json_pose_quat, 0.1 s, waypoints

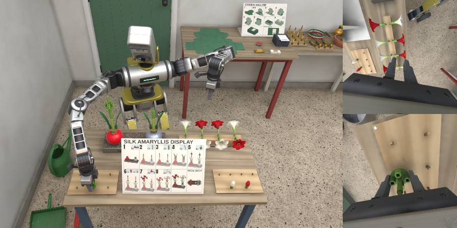R 545 -437 45, 0 0 -100, -95 30 0, 47. L 376 272 330, 0 0 -100, -79 61 0, 20. Base. Camera 1375 -330 1254, -68 26 -68, 33 94 3
{"right": {"position": [0.545, -0.437, 0.045], "rotation": [0.001, 0.591, -0.807, -0.002], "gripper": 0.047}, "left": {"position": [0.376, 0.272, 0.330], "rotation": [0.000, -0.442, 0.897, 0.000], "gripper": 0.020}, "base": [0.000, 0.000, 0.000]}

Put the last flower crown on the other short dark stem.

{"right": {"position": [0.545, -0.437, 0.070], "gripper": 0.037}, "left": {"rotation": [0.001, -0.437, 0.899, 0.000]}}
